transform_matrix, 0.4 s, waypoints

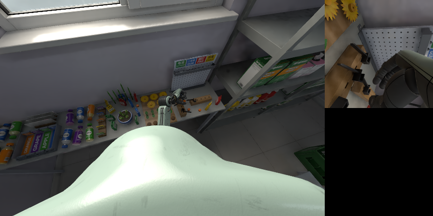R 559 -254 952, -11 -74 -66, 99 -14 0, 26, tips 20 32 149, 30 76 150, 8 77 150, -13 48 79. Base. Camera 96 -10 1679, 50 -7 -87, -14 -99 0
matrix: 0.092 0.990 -0.109 0.559 0.656 -0.143 -0.742 -0.254 -0.749 -0.003 -0.662 0.952; gripper: 0.026; thumb: 0.020 0.032 0.149; index: 0.030 0.076 0.150; middle: 0.008 0.077 0.150; ring: -0.013 0.048 0.079
base: 0.000 0.000 0.000

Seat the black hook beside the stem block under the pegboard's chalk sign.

matrix: 0.096 0.991 -0.097 0.574 0.716 -0.137 -0.684 -0.266 -0.691 -0.004 -0.723 0.948; gripper: 0.010; thumb: 0.020 0.041 0.147; index: 0.030 0.074 0.149; middle: 0.008 0.074 0.149; ring: -0.013 0.049 0.078
